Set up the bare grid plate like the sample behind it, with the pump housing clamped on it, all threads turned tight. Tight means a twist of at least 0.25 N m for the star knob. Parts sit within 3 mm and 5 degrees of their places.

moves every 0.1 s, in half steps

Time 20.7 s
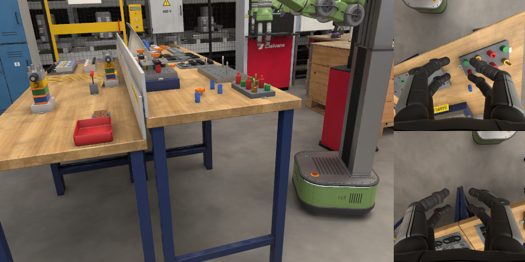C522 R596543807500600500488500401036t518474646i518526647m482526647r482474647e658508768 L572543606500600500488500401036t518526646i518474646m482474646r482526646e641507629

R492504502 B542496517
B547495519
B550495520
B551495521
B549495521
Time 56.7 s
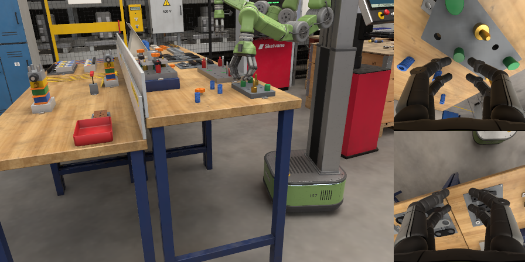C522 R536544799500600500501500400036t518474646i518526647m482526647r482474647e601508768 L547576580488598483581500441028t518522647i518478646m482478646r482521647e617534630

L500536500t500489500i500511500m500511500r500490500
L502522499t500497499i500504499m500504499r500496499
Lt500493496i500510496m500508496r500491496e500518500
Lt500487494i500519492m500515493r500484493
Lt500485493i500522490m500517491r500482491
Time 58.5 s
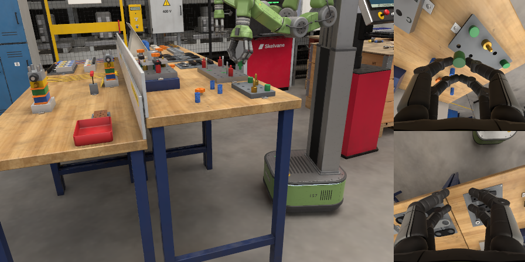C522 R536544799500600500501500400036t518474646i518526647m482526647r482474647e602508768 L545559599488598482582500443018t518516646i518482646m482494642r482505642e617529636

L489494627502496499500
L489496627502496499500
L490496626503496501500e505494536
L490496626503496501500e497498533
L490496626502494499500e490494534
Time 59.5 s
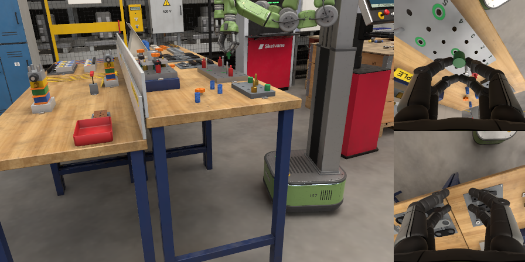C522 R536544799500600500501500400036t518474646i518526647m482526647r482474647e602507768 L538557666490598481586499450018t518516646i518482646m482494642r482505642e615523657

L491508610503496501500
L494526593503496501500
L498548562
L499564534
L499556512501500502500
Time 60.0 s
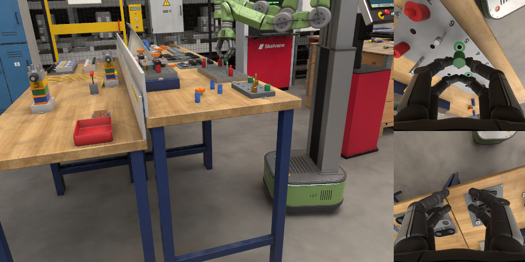C522 R536544799500600500501500400036t518474646i518526647m482526647r482474647e602507768 L536568684490598481588499452018t518516646i518482646m482494642r482505642e611524665

L501536502
L503520496
L504510498
L504506498
hold
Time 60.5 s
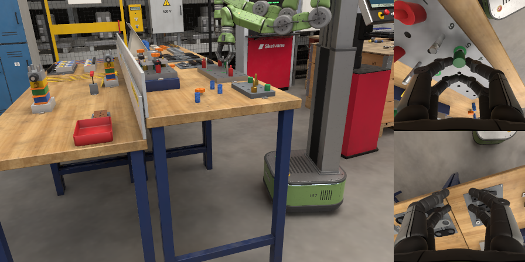C522 R536544799500600500501500400036t518474646i518526647m482526647r482474647e602507768 L536573684490598481588500452018t518516646i518482646m482494642r482505642e612527664

L501500497
hold
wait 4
L504498498
L503498496
L503498496
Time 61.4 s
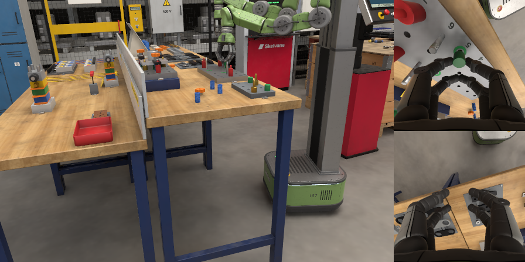C522 R536544799500600500501500400036t518474646i518526647m482526647r482474647e602507768 L536573684490598481588500452018t518516646i518482646m482494642r482505642e612527664

hold
hold
L504500498
L503504496
L504508494
L503508496
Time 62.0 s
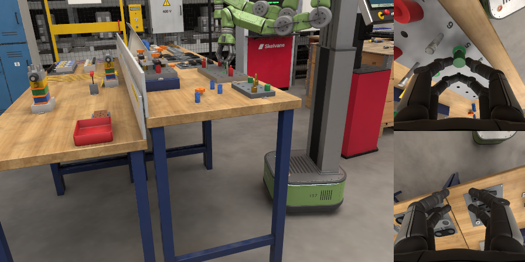C522 R536544799500600500501500400036t518474646i518526647m482526647r482474647e602507768 L536575684490598481588500452018t518516646i518482646m482494642r482505642e612528664

L504508498
L502508499
L502510499
L501510497
L503510496t500492498i500512496m500506498r500494498
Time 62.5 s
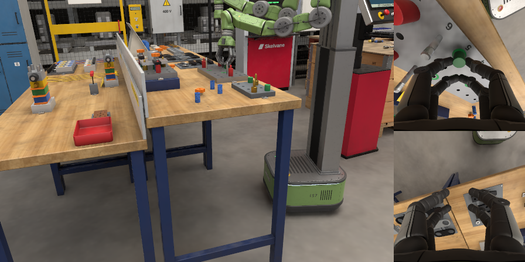C522 R536544799500600500501500400036t518474646i518526647m482526647r482474647e602507768 L536578684490598481588500452018t518516646i518482646m482494642r482505642e612529664

L504508498t500501500i500501500m500501500r500499500
L502506499i500499500m500499500r500501500
Lt500501500i500499500m500499500r500501500
Lt500501500i500498500m500498500r500502500
Lt500502500i500498500m500497500r500503500
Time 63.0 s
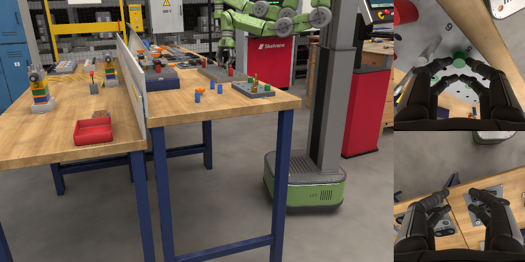C522 R536544799500600500501500400036t518474646i518526647m482526647r482474647e602507768 L536579684490598481588500452023t518519647i518480647m482491643r482508643e612530664

Lt500506500i500494500m500490502r500511502
Lt500504500i500496500m500489503r500512503
Li500499500m500490503r500511503
Lm500493502r500507502
L504500498i500501500r500504501
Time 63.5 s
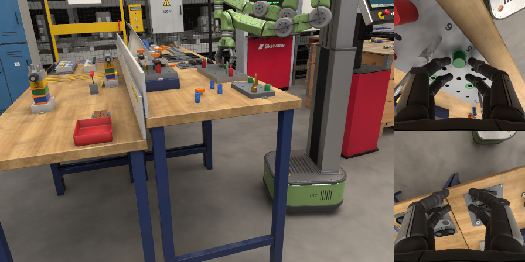C522 R536544799500600500501500400036t518474646i518526647m482526647r482474647e602507768 L536579684490598481588500452031t518523647i518477647m482479646r482521647e612530664

L504486498r500503500
L503462496
L503440489502504499500r500501500
L506428477501510497500
L509434453502520495500
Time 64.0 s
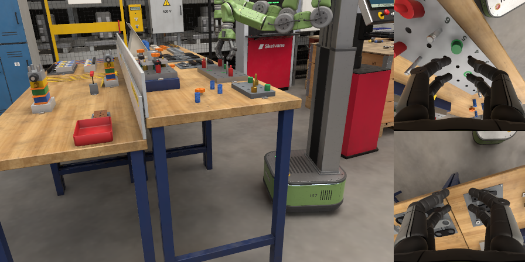C522 R536544799500600500501500400036t518474646i518526647m482526647r482474647e602507768 L537566681490598483585500447031t518523647i518477647m482478647r482523647e613525663

L515458425500530491500
L520480402502540490500e518508461
Re498500501 L522494390503548487500e519522459
L524500384503550487500
L525502386502550490500
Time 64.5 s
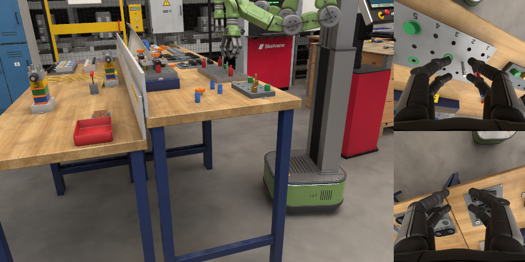C522 R536543799500600500501500400036t518474646i518526647m482526647r482474647e602507768 L542562654493599489557495418031t518523647i518477647m482477647r482523647e618527653

L527502385503552489500
L528504384503552489500
L528502387503550492500
L528504387503550492500e504500469
L528502387504552494500e499492467
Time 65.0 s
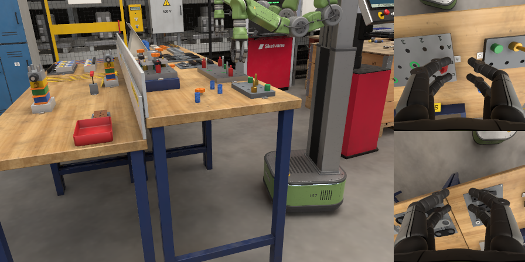C522 R536544799500600500501500400036t518474646i518526647m482526647r482474647e602507768 L549563624497600496512496401031t518523647i518477647m482477647r482523647e621529644

L529500386505552493500e494492462
L529510398504548495500e492498466
L524524416503540496500e495504473
L517534442501528497500e498510483
L510530470500514500500
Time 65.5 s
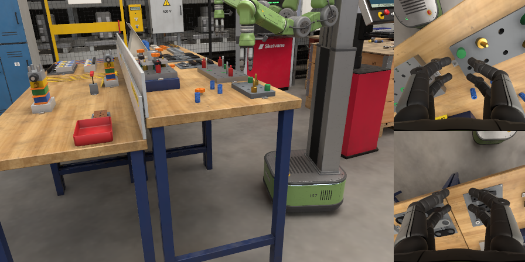C522 R536544799500600500501500400036t518474646i518526647m482526647r482474647e602507768 L555569602500600501477501403031t518523647i518477647m482477647r482523647e620529636

L504522491
L502514499
L503510501
L500504500500500500500e500496500
L502504499e500492500
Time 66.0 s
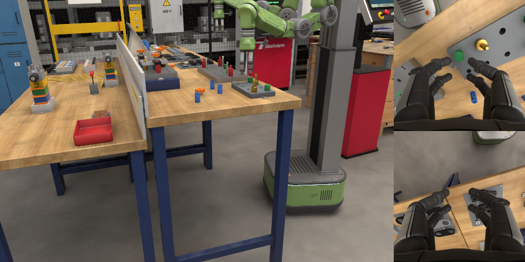C522 R536543799500600500501500400036t518474646i518526647m482526647r482474647e602507768 L555572601500600501476500403031t518523647i518477647m482477647r482523647e621531636

Le500496500
hold
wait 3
L501498502
hold
L503500501
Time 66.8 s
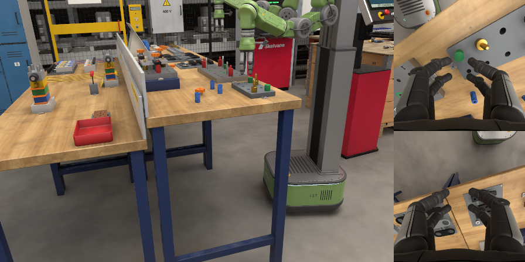C522 R536544799500600500501500400036t518474646i518526647m482526647r482474647e602507768 L555572602500600500476500403031t518523647i518477647m482477647r482523647e621530636

hold
hold
hold
L501514502
L501532502498502501500t500497500i500503500m500503500r500497500
L501538502t500491500i500509500m500508500r500492500
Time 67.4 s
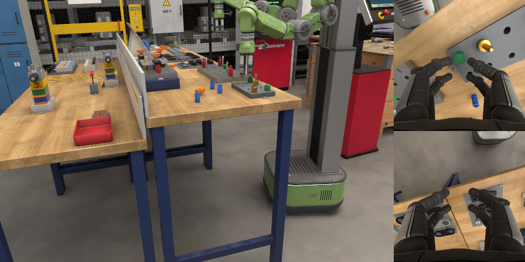C522 R536544799500600500501500400036t518474646i518526647m482526647r482474647e602507768 L555577602500600500475500403027t518521647i518478647m482479647r482522647e621533636

L502534499500500500500t500496500i500503500m500503500r500497500
L502520499t500494498i500508498m500508498r500492498
Lt500490495i500516493m500514494r500486494
Lt500485493i500524489m500521490r500478490
L503500501m500516493r500484493
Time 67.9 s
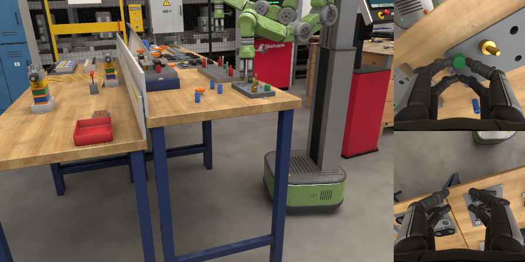C522 R536544799500600500501500400036t518474646i518526647m482526647r482474647e602507768 L555580602500600500476500403018t518517646i518483646m482494641r482506641e622535637

Lt500484494r500490496
Li500523491m500510496
Lt500485494r500490496
hold
L502496499
L502476499
L501452502
L497430513
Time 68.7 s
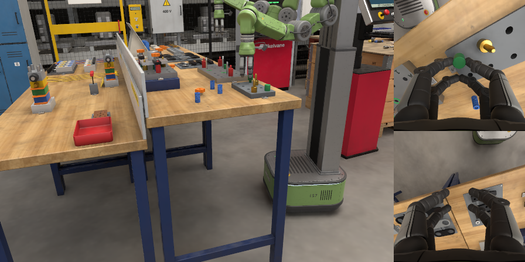C522 R536544799500600500501500400036t518474646i518526647m482526647r482474647e602507768 L555576602500600500476500403018t518516646i518482646m482495642r482506642e621533637

L490420530
L477432557
L464452584
L456468603e474480524
L452476612
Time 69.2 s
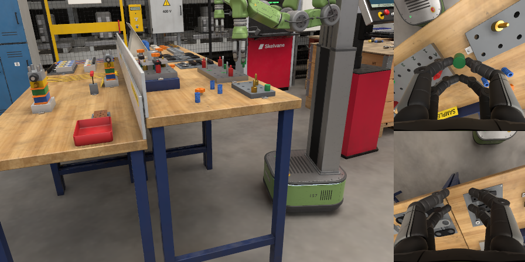C522 R536544799500600500501500400036t518474646i518526647m482526647r482474647e602507768 L547561619500600500476500403018t518516646i518482646m482495642r482506642e618522641

L451482615
L451480615
L453482614
L454486611
L461506594
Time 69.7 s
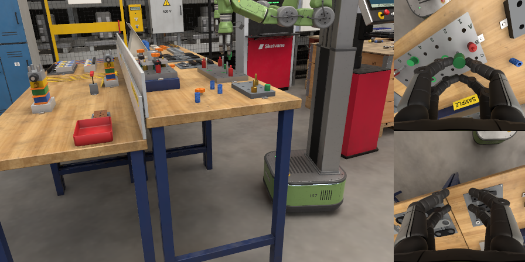C522 R536544799500600500501500400036t518474646i518526647m482526647r482474647e602507768 L534556650500600499476499403018t518516646i518482646m482495642r482506642e608516649

L468530575
L481560546
L492574520
L499564503
L503538496
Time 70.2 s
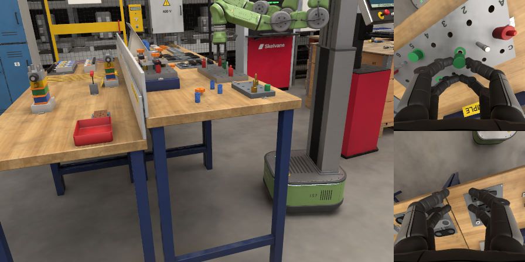C522 R536544799500600500501500400036t518474646i518526647m482526647r482474647e602507768 L529570662501600500476500403018t518516646i518482646m482495642r482506642e604523653

L503520496
L504512498
L502506499
L502504499
hold
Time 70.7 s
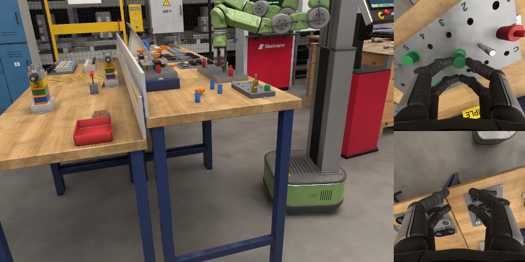C522 R536544799500600500501500400036t518474646i518526647m482526647r482474647e602507768 L529574662500600500476500403018t518516646i518482646m482495642r482506642e605525653

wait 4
L503498496
hold
hold
hold
L504500498
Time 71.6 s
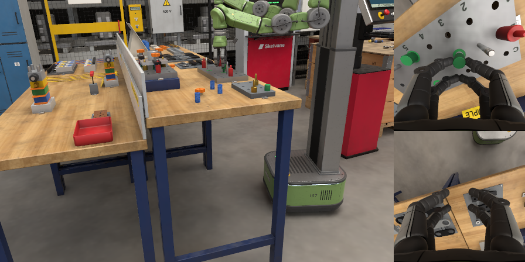C522 R536544799500600500501500400036t518474646i518526647m482526647r482474647e602507768 L529574661500600500476500403018t518516646i518482646m482495642r482506642e605525653

L504504498
L504508498
L502510499i500524489
L502508499
L502508499
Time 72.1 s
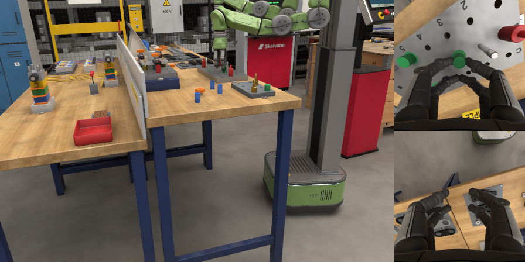C522 R536544799500600500501500400036t518474646i518526647m482526647r482474647e602507768 L529576661500600500476500403018t518516646i518483646m482495642r482506642e605527653

L504508498
L504508498
L502508499t500492498i500512496m500505498r500495498
L502510499t500499500i500501500m500501500r500499500
L502506499t500501500i500499500m500499500r500501500
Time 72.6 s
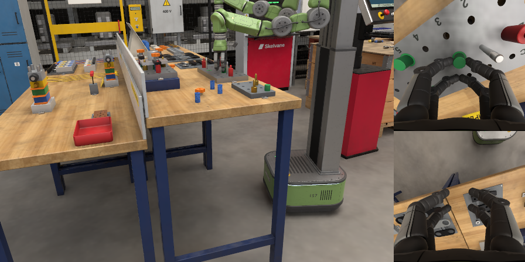C522 R536544799500600500501500400036t518474646i518526647m482526647r482474647e602507768 L529579661500600500476500403020t518517647i518481647m482494643r482507643e605528653

Lt500501500i500499500m500499500r500502500
Lt500502500i500498500m500498500r500502500
Lt500502500i500498500m500497500r500502500
Lt500505500i500495500m500490502r500510502
Lt500504500i500497500m500488503r500512503
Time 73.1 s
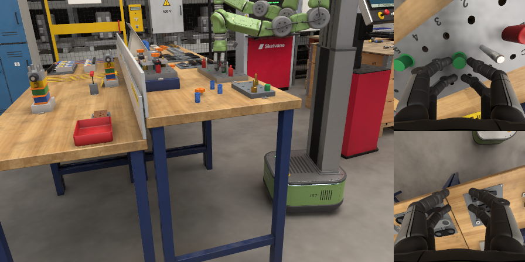C522 R536544799500600500501500400036t518474646i518526647m482526647r482474647e602507768 L529580661500600500476500403029t518522647i518477647m482487644r482513644e605528653

Lm500489503r500511503
Lm500493502r500507502
Lm500496501r500504501
L501486497m500497501
L503464496
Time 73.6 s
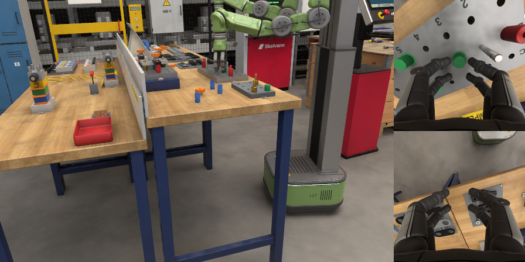C522 R536544799500600500501500400036t518474646i518526647m482526647r482474647e602507768 L529578661500600500476500403031t518523647i518477647m482477647r482523646e605528653

L503440489m500499500
L509426478500498500500
L514432452499496503500
L521456422500494504500
L525478400500492504500
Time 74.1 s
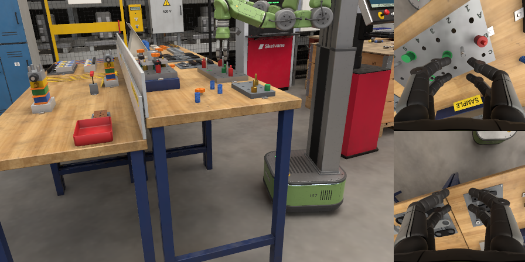C522 R536544799500600500501500400036t518474646i518526647m482526647r482474647e602507768 L532563649497600500479499402031t518523647i518477647m482477646r482523646e607521650

L528490387500492504500e524514463
L528496380501492506500
L529500377499492507500
L528498380499490507500
L531500381498490505500
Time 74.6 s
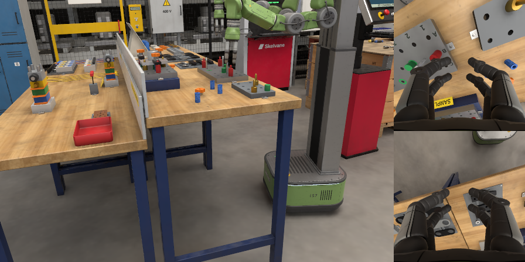C522 R536543799500600500501500400036t518474646i518526647m482526647r482474647e602507768 L539562617491600500487499401031t518523647i518477647m482477646r482523646e614524640

L531498381498492505500
L530498379499492507500
L528498380499490507500
L528498380499490507500
L528498380499492507500
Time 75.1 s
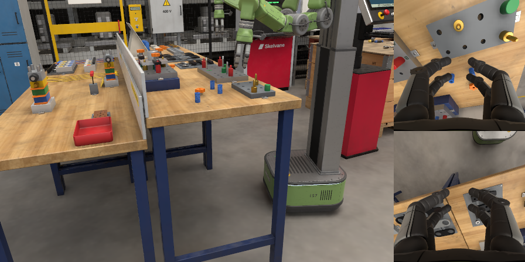C522 R536544799500600500501500400036t518474646i518526647m482526647r482474647e602507768 L546562584485599500495499400031t518523647i518477647m482477646r482523646e615526628

L530498379499492507500
L528500384499492507500
L528504392499492507500
L522510419498494505500
L512516458499496503500
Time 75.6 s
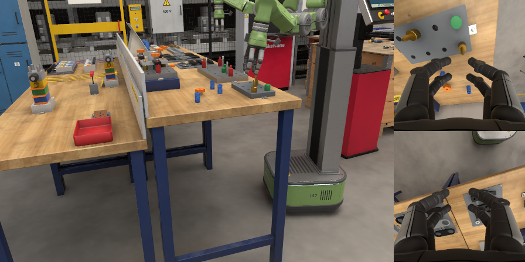C522 R536543798500600500501500400036t518474646i518526647m482526647r482474647e602507768 L553564558480598500501500400031t518524647i518477647m482477646r482523646e614524614

L503518487
L501512497
L500506500
hold
L503502501
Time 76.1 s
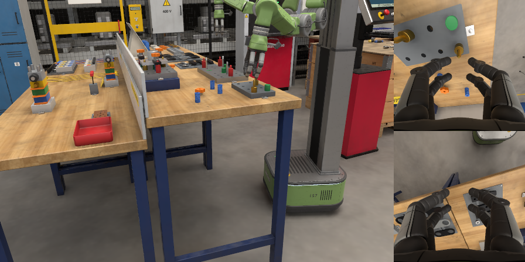C522 R536544799500600500501500400036t518474646i518526647m482526647r482474647e602507768 L553566556480598500502500400031t518523647i518477647m482477646r482523646e614526613

hold
hold
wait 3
L501498502
L502498504
L502498504
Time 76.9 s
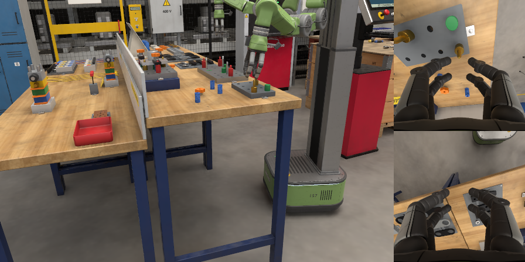C522 R536543799500600500501500400036t518474646i518526647m482526647r482474647e602507768 L553567557480598500502500400031t518523647i518477647m482477646r482523646e614526613

hold
hold
L499516503
L497532504499500503500
L497542504
L500544500t500497500i500503500m500503500r500497500
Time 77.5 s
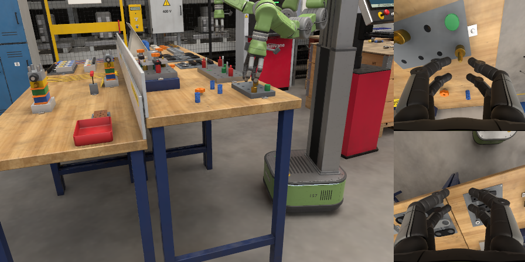C522 R536543799500600500501500400036t518474646i518526647m482526647r482474647e602507768 L552572557479598499502500400031t518524647i518477647m482477646r482523646e615529614

L503542501t500491500i500509500m500508500r500492500
L503536501t500493500i500506500m500506500r500494500
L503522501t500495498i500508498m500508498r500492498
Lt500495497i500509496m500508497r500492497
Lt500491497i500513495m500510496r500490496
